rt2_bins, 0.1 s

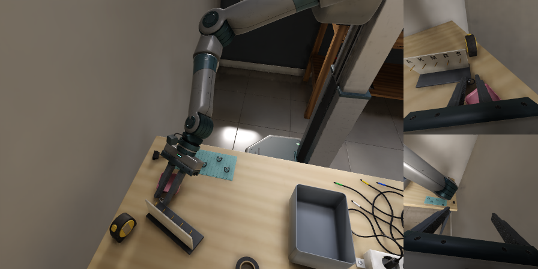R 509 23 442, 46 78 -43, 88 -36 30, 128. L 564 682 20, 35 63 -69, 87 -49 0, 28. Camera 362 1061 739, 13 -68 -72, -98 -18 -1

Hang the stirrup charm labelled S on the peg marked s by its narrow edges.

0 128 128 128 128 128 128 0 128 128 127 128 128 128 200
